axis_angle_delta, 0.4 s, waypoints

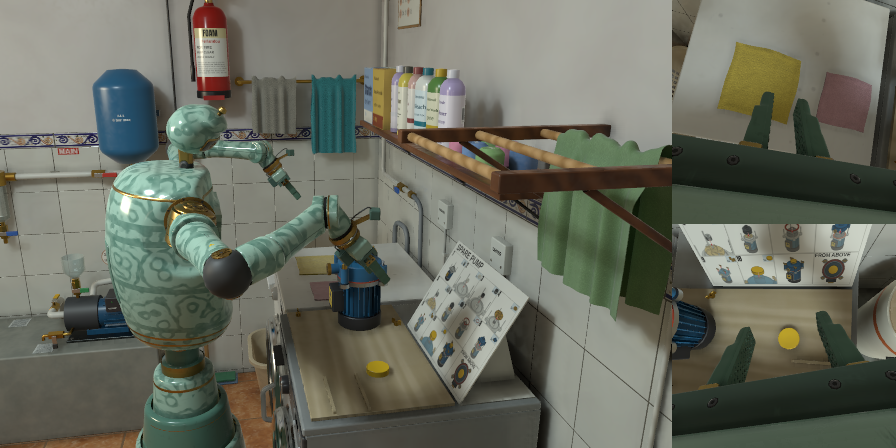R 475 -359 294, 61 11 -79, 18 -98 -1, 64. L 432 456 297, 61 -4 -79, -6 -100 1, 22. Base. Camera 68 -1582 797, 23 93 -28, 97 -25 0

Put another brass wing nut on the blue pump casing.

right position: 0.0 0.0 0.0
left position: 0.0 0.0 0.0
base: -0.1 0.3 11.5
